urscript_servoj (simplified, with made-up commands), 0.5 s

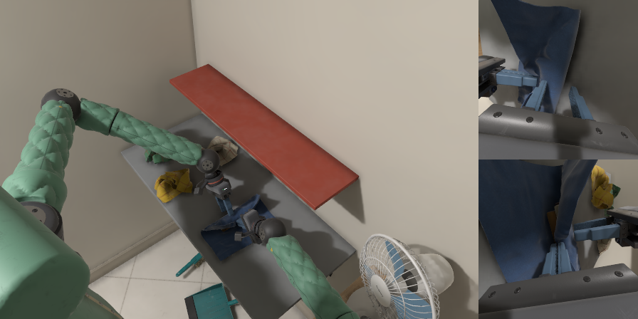R joints 63 15 -93 94 -100 33 -113, 649 293 32, -5 77 -64, -4 64 77, 3. L joints 75 72 -104 111 102 -46 30, 635 364 39, 3 -50 -86, -5 86 -50, 44. Torso joints 752. Base. Camera 208 -330 1164, 39 57 -72, 82 -57 0
right: servoj([1.1023, 0.2697, -1.6310, 1.6385, -1.7393, 0.5795, -1.9694])
right: rq_move(249)
left: servoj([1.3053, 1.2527, -1.8087, 1.9325, 1.7889, -0.8075, 0.5224])
left: rq_move(153)
set_torso([0.752])
set_base([0.000, 0.000, 0.0000])

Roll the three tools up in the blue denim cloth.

right: servoj([1.1050, 0.2723, -1.6302, 1.6440, -1.7395, 0.5822, -1.9651])
right: rq_move(219)
left: servoj([1.3053, 1.2523, -1.8084, 1.9335, 1.7878, -0.8070, 0.5245])
set_base([0.000, 0.000, -0.0002])
